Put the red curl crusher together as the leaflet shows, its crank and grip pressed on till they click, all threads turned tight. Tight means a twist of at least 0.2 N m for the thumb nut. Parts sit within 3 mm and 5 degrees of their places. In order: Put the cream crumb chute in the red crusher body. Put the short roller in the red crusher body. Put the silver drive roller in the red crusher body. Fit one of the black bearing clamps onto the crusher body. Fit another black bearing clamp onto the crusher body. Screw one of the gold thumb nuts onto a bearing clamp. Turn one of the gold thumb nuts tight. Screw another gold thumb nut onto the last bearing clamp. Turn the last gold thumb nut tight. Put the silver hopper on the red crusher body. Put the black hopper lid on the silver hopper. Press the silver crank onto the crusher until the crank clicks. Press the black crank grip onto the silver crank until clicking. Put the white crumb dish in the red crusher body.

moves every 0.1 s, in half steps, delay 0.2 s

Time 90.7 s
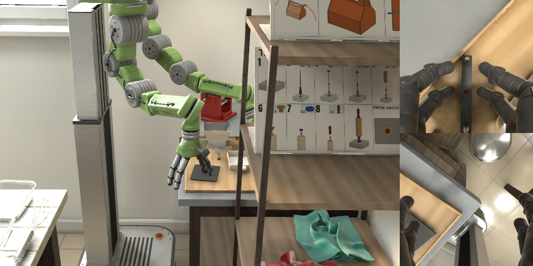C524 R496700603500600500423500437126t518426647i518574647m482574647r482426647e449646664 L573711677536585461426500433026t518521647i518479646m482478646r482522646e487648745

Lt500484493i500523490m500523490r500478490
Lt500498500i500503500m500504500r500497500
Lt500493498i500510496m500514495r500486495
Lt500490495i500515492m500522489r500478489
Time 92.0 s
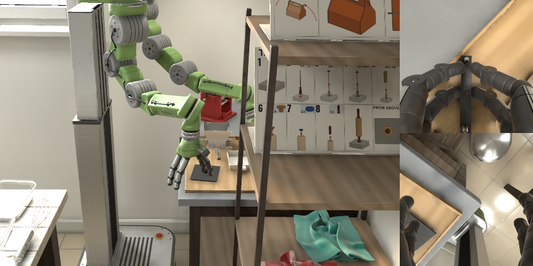C524 R496700603500600500423500437126t518426647i518574647m482574647r482426647e449646664 L573711677536585461426500433007t518512645i518489645m482486646r482513646e487648745

Lt500469479i500540467m500546463r500454463
Lt500478486i500530478m500540471r500459471
Lt500485491i500522486m500533480r500466480
Lt500492495i500513492m500525487r500474487
Lt500498498i500504497m500516492r500483492
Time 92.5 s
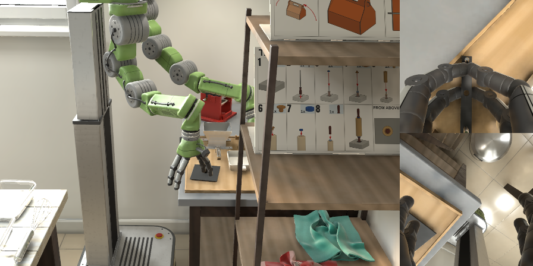C524 R496700603500600500423500437126t518426647i518574647m482574647r482426647e449646664 L573711677536585461426500433000t518507642i518496641m482489645r482512646e487648745

Lt500505501i500495502m500507497r500492497
Lt500508502i500490504m500501499r500498499
Lm500502499
Lt500490495i500513493m500522489r500478489
Lt500474485i500535476m500539474r500461474
Lt500469480i500540467m500546463r500454463
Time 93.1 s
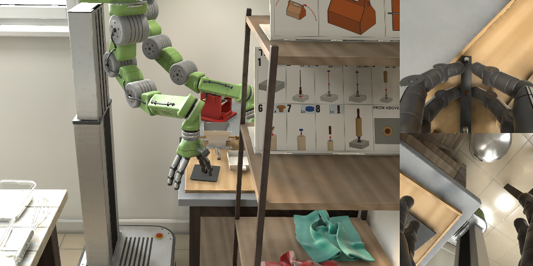C524 R496700603500600500423500437126t518426647i518574647m482574647r482426647e449646664 L573711677536585461426500433009t518513644i518488645m482487646r482513646e487648745

Lt500477485i500531476m500543468r500457468
Lt500484490i500524484m500537476r500463476
Lt500490493i500516490m500529483r500470483
Lt500496497i500508496m500521490r500479490
Lt500503500i500498501m500512495r500488495
Lt500509504i500489505m500502500r500497500
Lt500509504i500488505m500502500r500498500
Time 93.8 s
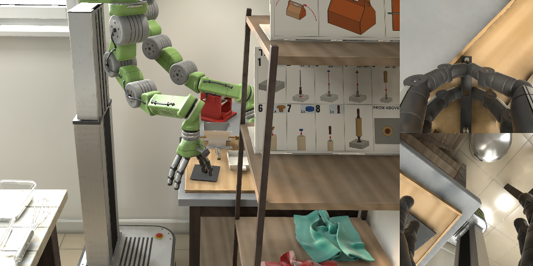C524 R496700603500600500423500437126t518426647i518574647m482574647r482426647e449646664 L573711677536585461426500433000t518507641i518496641m482488645r482512645e487648745

Lt500499500i500501500m500511496r500489495
Lt500480490i500526485m500531482r500469482
Lt500468479i500542467m500545465r500455465
Li500534471m500546463r500454463
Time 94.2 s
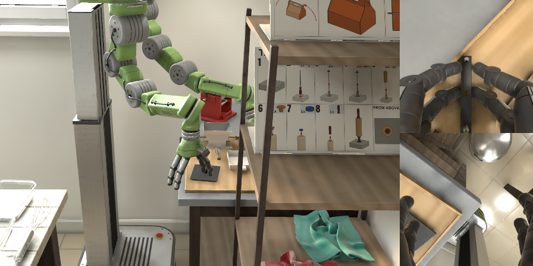C524 R496700603500600500423500437126t518426647i518574647m482574647r482426647e449646664 L573711677536585461426500433005t518512643i518490643m482487646r482513646e487648745

Lt500481487i500526480m500540471r500460471
Lt500487492i500519488m500533480r500467480
Lt500494496i500511494m500525486r500474486
Lt500500499i500502500m500517493r500483493
Lt500506503i500492504m500507498r500492498
Lt500510504i500487506m500502500r500498500
Lt500508503r500498499
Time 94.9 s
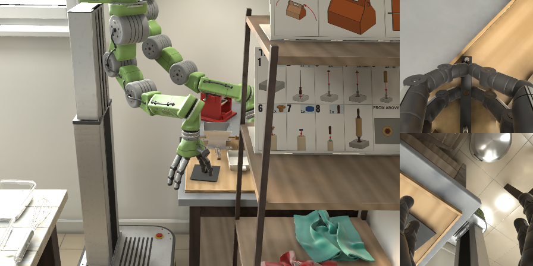C524 R496700603500600500423500437126t518426647i518574647m482574647r482426647e449646664 L573711677536585461426500433000t518509641i518495641m482487646r482513646e487648745

Lt500490495i500513493m500522489r500478489
Lt500473484i500536475m500539473r500461473
Lt500468479i500541465m500546462r500454462
Lt500478486i500530477m500543467r500457467
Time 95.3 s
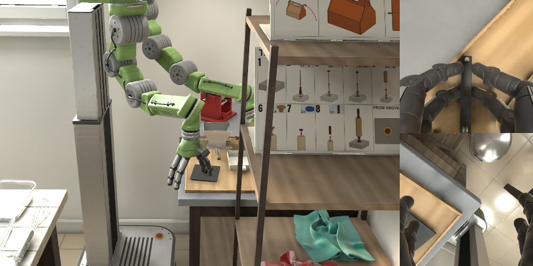C524 R496700603500600500423500437126t518426647i518574647m482574647r482426647e449646664 L573711677536585461426500433000t518507640i518496640m482488645r482512645e487648745

Lt500485491i500522486m500537476r500463476
Lt500491495i500514492m500530483r500471483
Lt500497498i500506497m500521490r500479490
Lt500504502i500497502m500512495r500488495
Lt500510504i500488505m500503499r500498499
Lt500510504i500488506m500502500r500498500
Lt500499500i500501500m500511496r500489496
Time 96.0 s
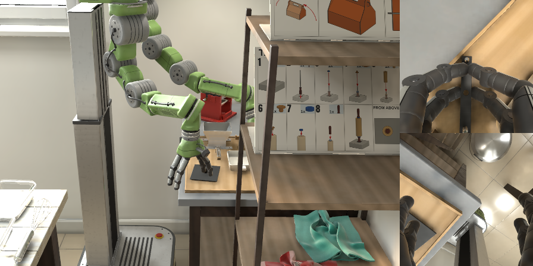C524 R496700603500600500423500437126t518426647i518574647m482574647r482426647e449646664 L573711677536585461426500433003t518511642i518492642m482487645r482513645e487648745

L499498501t500480490i500526484m500531482r500469482
Lt500467479i500542467m500545465r500455465
L497496500i500533472m500546463r500454463
Lt500482488i500526482m500540471r500460472
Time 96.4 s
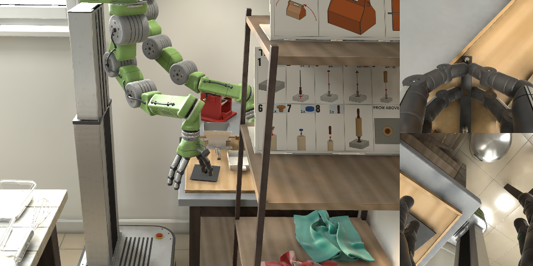C524 R496700603500600500423500437126t518426647i518574647m482574647r482426647e449646664 L574711677536585461426500433000t518506640i518497639m482489645r482512645e487648745

Lt500488492i500518489m500533479r500467480
Lt500494497i500510495m500526487r500475487
Lt500501500i500501500m500517492r500483493
Lt500507503i500492505m500508498r500493498
Lt500510504i500487506m500502500r500498500
Lt500507503i500490504m500502499
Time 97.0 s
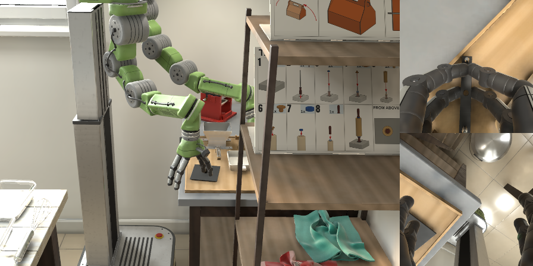C524 R496700603500600500423500437126t518426647i518574647m482574647r482426647e449646664 L573711677536585461426500433000t518508641i518495640m482488645r482512645e487648745

Lt500487495i500516492m500524488r500476488
Lt500471484i500537474m500541472r500460472
Lt500469479i500541467m500547462r500454462
Lt500478485i500530477m500543467r500457467
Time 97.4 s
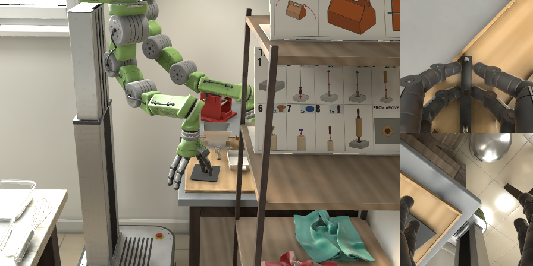C524 R496700603500600500423500437126t518426647i518574647m482574647r482426647e449646664 L573711677536585461426500433000t518507641i518495641m482488646r482512646e487648745

Lt500485491i500522486m500537476r500464477
Lt500491495i500514492m500529483r500472484
Lt500497498i500506497m500521489r500480490
Lt500504501i500497502m500512495r500489495
Lt500510504i500487506m500502500r500499500
Lm500502499
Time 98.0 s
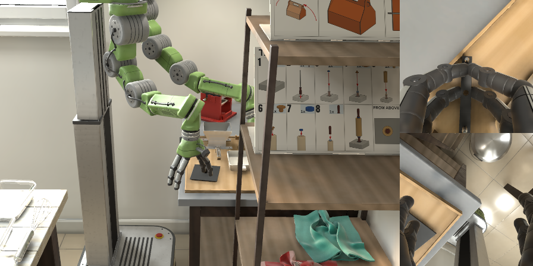C524 R496700603500600500423500437126t518426647i518574647m482574647r482426647e449646664 L573711677536585461426500433000t518507641i518496640m482488646r482512645e487648745

Lt500497499i500503499m500513494r500486495
Lt500478489i500529482m500533480r500467481
Lt500467479i500543466m500546464r500454464
Lt500475483i500533472m500546463r500454463
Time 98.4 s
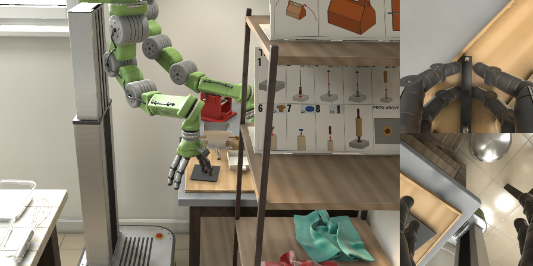C524 R496700603500600500423500437126t518426647i518574647m482574647r482426647e449646664 L573711677536585461426500433004t518511643i518491643m482488645r482513646e487648745

Lt500482488i500525482m500539472r500460472
Lt500489493i500518489m500532480r500467480
L499494501t500495497i500510495m500525487r500475487
L499474504t500501500i500501500m500516493r500484493
L497450509t500507503i500491504m500506498r500493498
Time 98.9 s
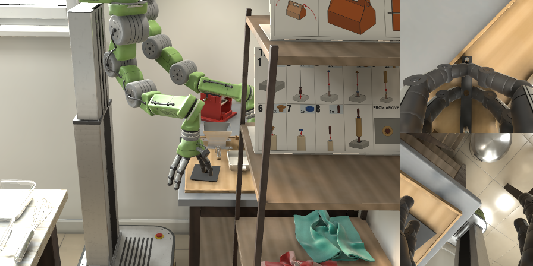C524 R496700603500600500423500437126t518426647i518574647m482574647r482426647e449646664 L573711677536585461426500433000t518507641i518496640m482489645r482512645e487648745

L489432528500496497500t500510504i500487506m500502500r500498500
L481426551500492494500t500501500i500498501m500511495r500489495
L476426571500490492500t500482491i500524486m500531482r500469482
L474426581500490492500t500469480i500541468m500545465r500455465
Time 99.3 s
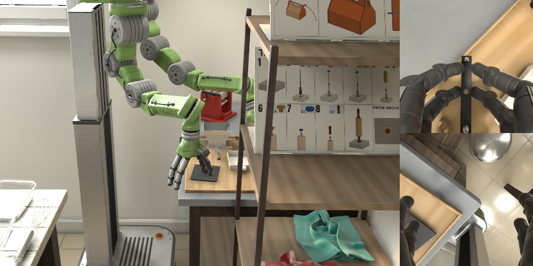C524 R496700602500600500423500437126t518426647i518574647m482574647r482426647e449646664 L572699682539584461427502431011t518514644i518487645m482487646r482513646e483650749

L474432587501490493500t500475483i500534472m500546463r500454463
L476434588501490493500t500482488i500526481m500540471r500460471
L475438589504490493500t500488493i500518489m500533480r500467480
L473442591504490493500t500494496i500510494m500525486r500474486
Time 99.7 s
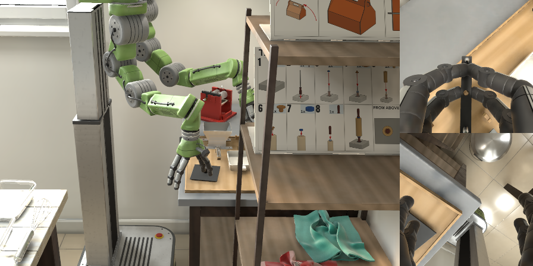C524 R496700603500600500423500437126t518426647i518574647m482574647r482426647e449646664 L567684699546581464433506426000t518506640i518496639m482489645r482512645e473655758

L470448597504490493500t500501500i500502500m500517493r500483493
L468456600506488494500t500507503i500492504m500507497r500492497
L469462601507488496500t500510505i500487506m500502500r500498500
L469470604507488496500t500507503i500490504r500498499
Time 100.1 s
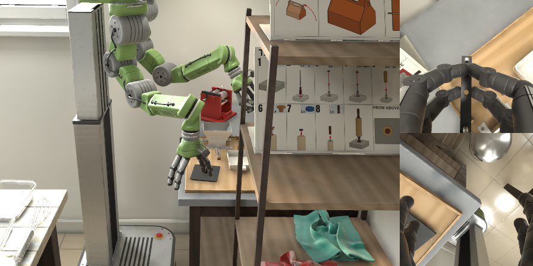C524 R496700602500600500423500437126t518426647i518574647m482574647r482426647e449646664 L562674718553579470439511422000t518509641i518494641m482488646r482512646e465657766

L469478607506490497500t500489495i500514492m500522489r500478489
L468484608507490498500t500472485i500536476m500539474r500461474
L469486607508490500500t500468479i500541467m500547462r500454462
L468488608507490501500t500478485i500530477m500544467r500457467
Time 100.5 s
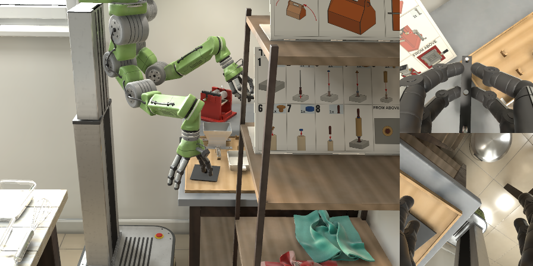C524 R496700603500600500423500437126t518426647i518574647m482574647r482426647e449646664 L556668740557579477445516418000t518506641i518496640m482488645r482512645e456657772

L468492608506490503500t500484490i500523485m500537475r500463476
L468496608504492504500t500491494i500515492m500530483r500471484
L469500609503494506500t500497498i500506497m500522489r500479490
L469502609502494507500t500503501i500497502m500513495r500488495
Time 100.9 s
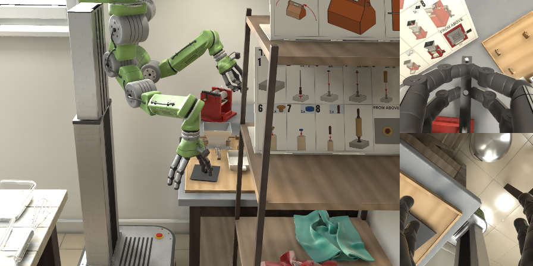C524 R496700603500600500423500437126t518426647i518574647m482574647r482426647e449646664 L550667762558580483450518415000t518506641i518496640m482488645r482512645e449657776

L469506609500496508500t500509503i500488505m500503499r500498499
L469510609497498509500t500509503i500488505m500502499r500498499
L469514609493502510500t500499500i500501500m500511495r500489495
L468516608489502511500t500480490i500526485m500531482r500469482
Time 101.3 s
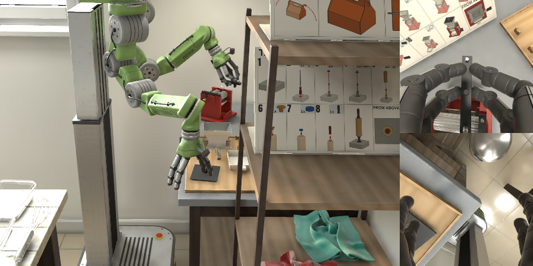C524 R496700603500600500423500437126t518426647i518574647m482574647r482426647e449646664 L545668784554583484451515414011t518515644i518487644m482487646r482514646e447655778

L470516599487504510500t500468480i500542468m500545466r500455466
L474514587489504509500i500534472m500546464r500454464
L481510565492504506500t500482488i500526481m500540472r500460472
L488506544493502504500t500488493i500519489m500533480r500467480
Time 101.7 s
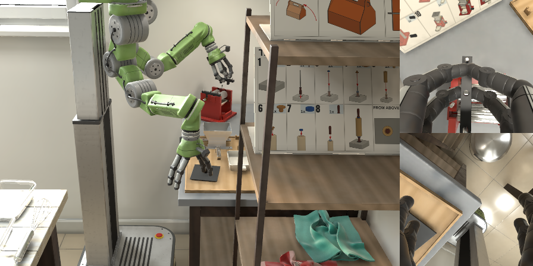C524 R496700603500600500423500437126t518426647i518574647m482574647r482426647e449646664 L539671804547584475448504415000t518506640i518496639m482489645r482512645e451652783

L492502523t500494497i500510495m500525487r500474487
Lt500501500i500502500m500517493r500483493
Lt500507503i500493504m500507498r500492498
Lt500510504i500487506m500501500r500498500
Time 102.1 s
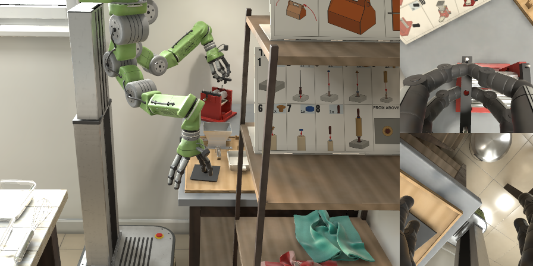C524 R496700603500600500423500437126t518426647i518574647m482574647r482426647e449646664 L537672810545585472447500415000t518507641i518496640m482488645r482512645e453651785

Lt500508503m500502499
Lt500490495i500513493m500522489r500478489
Lt500473485i500536475m500539474r500461474
L499500501t500468479i500542465m500546462r500454462 B500499500
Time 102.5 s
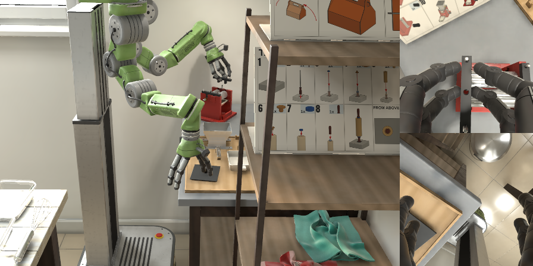C524 R496700603500600500423500437126t518426647i518574647m482574647r482426647e449646664 L537672810545585472447501415009t518513643i518488644m482488646r482513646e453651785

L501498504t500478485i500530476m500544466r500456466 B499498500
L503498506t500484490i500523485m500537475r500462475 B497497500
L504498507t500490494i500515491m500530482r500470482 B496496500
L504500510t500497498i500507497m500522489r500478489 B495495500
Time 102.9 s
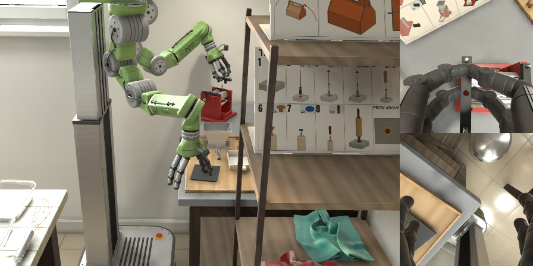C524 R496700602500600500423500437126t518426647i518574647m482574647r482426647e449646663 L538672810545585472447501415000t518506640i518496639m482489645r482512645e453651785

L509498514t500503501i500498501m500513494r500487494 B494493500
L513498515t500509504i500488505m500504499r500496499 B493492500
L513498515t500510504i500487506m500502500r500498500 B493491500
L514498517500500500500t500501501i500498502m500509497r500491497 B492491500
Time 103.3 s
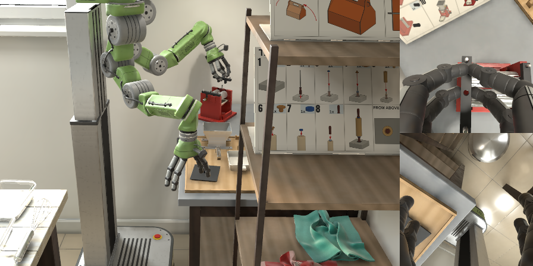C524 R493700600500600500423500437126t518426647i518574647m482574647r482426647e446646660 L538672810545585472447500415002t518511642i518493642m482487645r482513645e453650785

L517498520t500482491i500524486m500529483r500471483 B491490500
L517498522t500468481i500541469m500544467r500456467 B490489500
L517498525t500473482i500535470m500546463r500454463 B489488500
L520498525t500481488i500527481m500541471r500459471 B489487501
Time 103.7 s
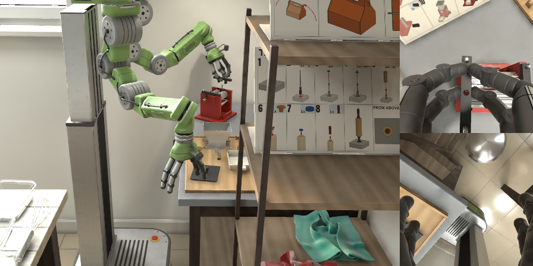C524 R490700596500600500423500437126t518426647i518574647m482574647r482426647e443646657 L538672810545585471446500416000t518506640i518496640m482488645r482512645e453649784

L520498525t500487492i500519488m500534479r500466479 B489487501
L520498525t500494496i500511494m500526486r500474486 B489487500
L522498524t500500499i500503499m500518492r500482492 B488487500
L522498527t500506502i500494503m500509497r500492497 B488487500
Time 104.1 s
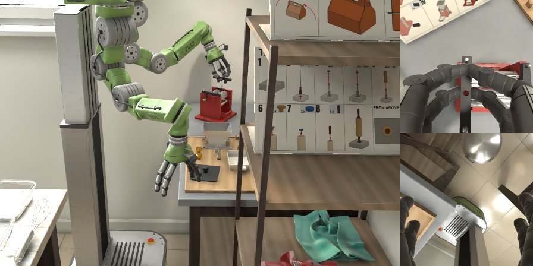C524 R485700590500600500423500436126t518426647i518574647m482574647r482426647e438646651 L538672810545585472447500415000t518506640i518496640m482488645r482512645e453647783

L522498527t500510504i500487506m500502500r500498500 B488487500
L520498525 B489487500
L520498525t500492497i500510495m500520491r500480491 B489488501
L519498524t500474486i500534477m500538475r500462475 B489488501
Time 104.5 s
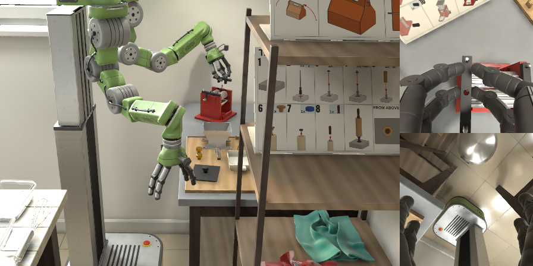C524 R480700585500600500423500436126t518426647i518574647m482574647r482426647e433646646 L538672810545585471447500416014t518516644i518486645m482487646r482514646e453645782

L519498521t500468479i500542466m500547462r500453462 B490489500
L516498521t500478485i500530476m500544465r500456466 B491489500
L514498520t500484490i500523485m500538474r500462475 B491490500
L514500520t500490494i500515491m500530482r500470482 B492491500
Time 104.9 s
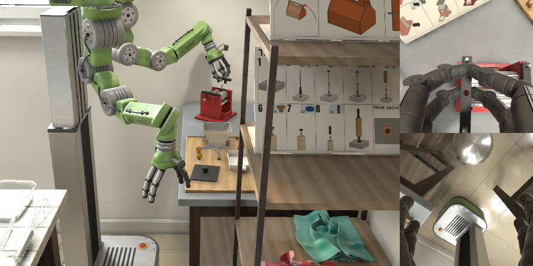C524 R476700581500600500423500436126t518426647i518574647m482574647r482426647e429646642 L538672810545585472447500415000t518506640i518497639m482489645r482512645e453643781

L513498515t500497498i500507497m500522489r500478489 B493492500
L509498514t500503501i500498502m500513494r500487494 B494493500
L509498511t500509504i500488506m500504499r500496499 B494494500
L507498510t500509504i500487506m500502500r500498500 B496495500
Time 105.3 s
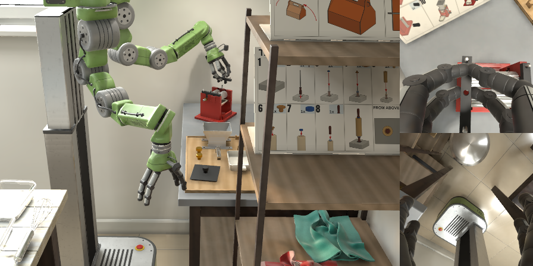C524 R473700577500600500423500436126t518426647i518574647m482574647r482426647e426646638 L538672810545585472447500415000t518508641i518496640m482488646r482512645e453642781

L504498507t500501501i500498501m500509497r500491497 B497496500
L501498504t500482491i500524486m500530483r500471484
R500500500 Lt500469481i500541469m500544467r500456467
Lt500473482i500535471m500546463r500454463
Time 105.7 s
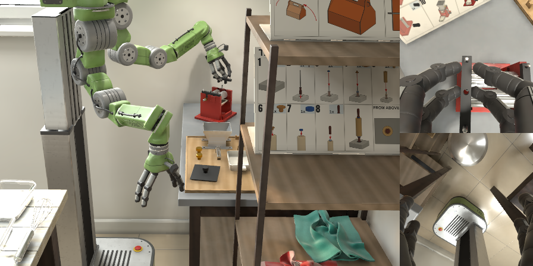C524 R471700576500600500423500436126t518426647i518574647m482574647r482426647e424646636 L538672810545585472447500415000t518509642i518494641m482488646r482512646e453641780

Lt500481487i500527480m500541470r500459470
Lt500487492i500519488m500534478r500466479
L497498500t500493496i500511494m500527485r500474486
Lt500500499i500502500m500518492r500482492
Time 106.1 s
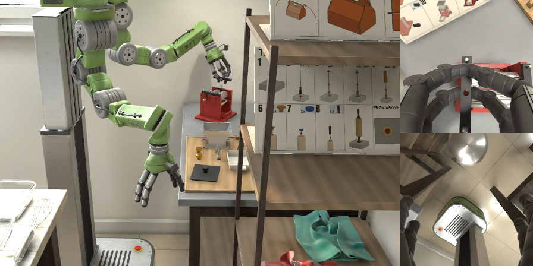C524 R472700576500600500423500436126t518426647i518574647m482574647r482426647e425646636 L538672810545585472447500415000t518506640i518496640m482488645r482512645e453641780

Lt500506503i500493504m500509497r500492497
Lt500510504i500487506m500502500r500498500
Lm500502499r500498499
Lt500492496i500511494m500520490r500480490
Lt500474486i500534477m500538475r500462475
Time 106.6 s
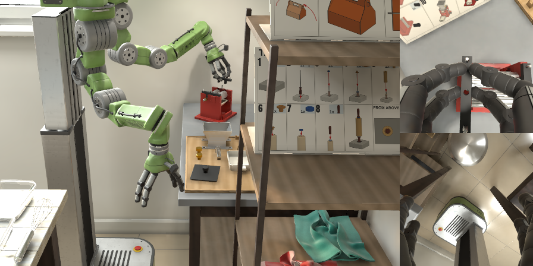C524 R472700576500600500423500436126t518426647i518574647m482574647r482426647e425646637 L538672810545585472447500415011t518514644i518487645m482487646r482513646e453641780

Lt500468479i500542466m500546463r500454463
Lt500478485i500530477m500543466r500457467
Lt500485491i500522486m500537476r500463476
Lt500491495i500514492m500530483r500471484
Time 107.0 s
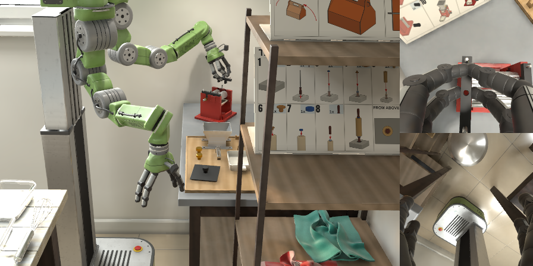C524 R472700576500600500423500436126t518426647i518574647m482574647r482426647e425646637 L538672810545585472447500415000t518506640i518496639m482489645r482511645e453641780

Lt500497499i500506498m500521490r500479490
Lt500504501i500497502m500512495r500488495
Lt500510503i500488505m500503499r500497499
Lt500509503i500487505m500502499r500498499
Lt500499500i500500501m500511495r500489495
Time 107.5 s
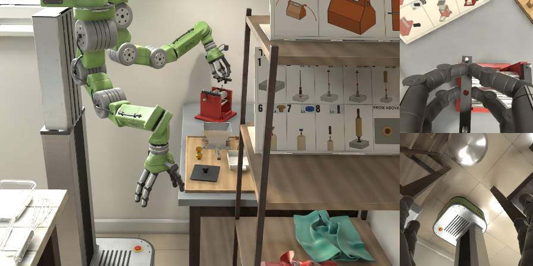C524 R472700576500600500423500436126t518426647i518574647m482574647r482426647e425646637 L538672810545585472447500415003t518511642i518492642m482487646r482513645e453641780

Lt500480491i500526485m500531482r500469483
Lt500468480i500542467m500545465r500455466
Li500534472m500546464r500454464
Lt500482488i500526481m500541471r500460472
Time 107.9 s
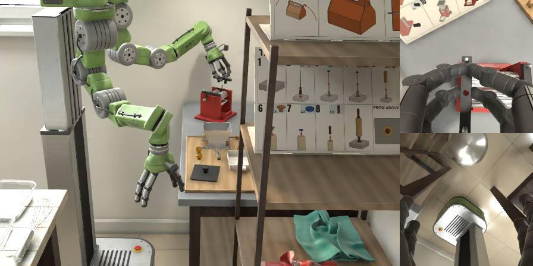C524 R472700576500600500423500436126t518426647i518574647m482574647r482426647e425646637 L538672810545585472447500415000t518506640i518496640m482488645r482511645e453641780

Lt500488493i500518489m500534480r500467480
Lt500494497i500510495m500526487r500475487
Lt500501500i500502500m500517493r500484493
Lt500507503i500493504m500508497r500493498
Lt500510504i500487506m500502500r500499500
Lm500502499
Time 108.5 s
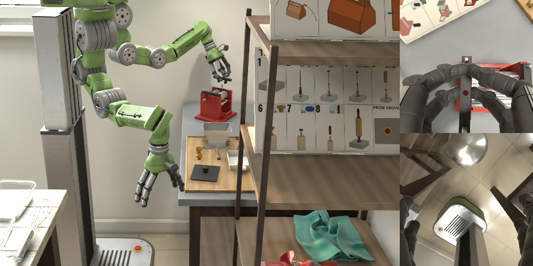C524 R472700576500600500423500436126t518426647i518574647m482574647r482426647e425646637 L538672810545585472447500415000t518508641i518495641m482487646r482512645e453641780

Lt500490495i500513492m500522489r500478489
Lt500473485i500536475m500539474r500461474
Lt500468479i500542466m500547463r500454463
Lt500478486i500529478m500544467r500457467
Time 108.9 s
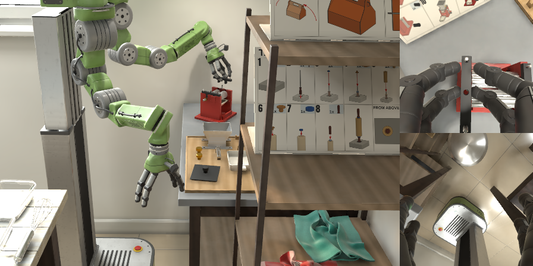C524 R472700576500600500423500436126t518426647i518574647m482574647r482426647e425646637 L538672810545585472447500415000t518508641i518494641m482488645r482512645e453641780

Lt500485491i500522486m500537476r500463476
Lt500491494i500514492m500530483r500470483
Lt500497498i500506497m500521489r500479489
Lt500504501i500497502m500512495r500488495
Lt500510504i500487506m500503499r500497499
Lt500510504i500487506m500502500r500498500
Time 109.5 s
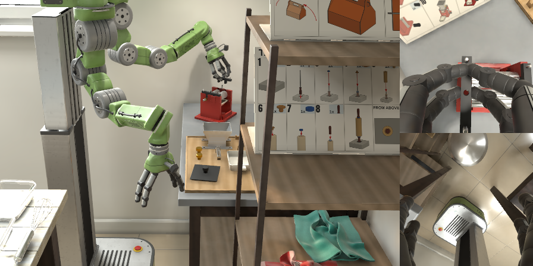C524 R472700576500600500423500436126t518426647i518574647m482574647r482426647e425646637 L538672810545585472447500415000t518508641i518495640m482488645r482512645e453641780

Lt500499500i500501500m500511495r500489495
Lt500480490i500527484m500531482r500469482
Lt500467479i500542467m500545465r500455465
Lt500474483i500534473m500546464r500454464
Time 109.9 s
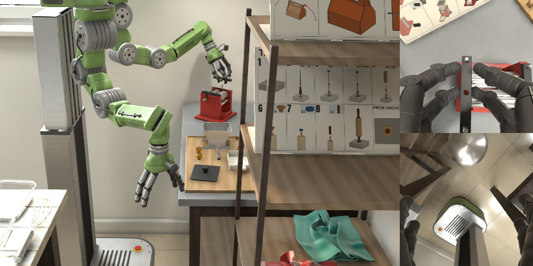C524 R472700576500600500423500436126t518426647i518574647m482574647r482426647e425646637 L538672810545585472447500415000t518508641i518495641m482488645r482512645e453641780

Lt500482488i500525482m500540472r500460472
Lt500488493i500518489m500533480r500467480
Lt500494497i500510495m500526487r500475487
Lt500501500i500501500m500517493r500483493
Lt500507502i500492504m500508497r500493497
Lt500510504i500487506m500502500r500499500
Lt500501501i500498502m500511496r500489496
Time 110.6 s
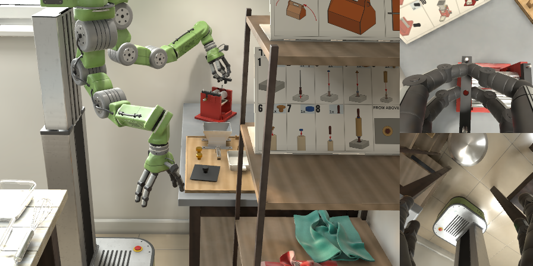C524 R472700576500600500423500436126t518426647i518574647m482574647r482426647e425646637 L538672810545585472447500415000t518508641i518495640m482488646r482512645e453641780

Lt500482491i500523486m500531482r500469482
Lt500469480i500541468m500545465r500455465
Lt500475482m500546462r500454463
Lt500482488i500526481m500540471r500460472
